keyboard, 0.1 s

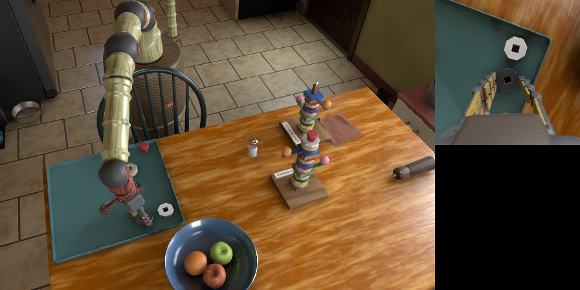R -244 1101 694, 13 98 13, 68 1 -74, 57. Base. Camera 1130, 1 73 68, 100 -1 0

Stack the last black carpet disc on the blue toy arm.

> r8 x9
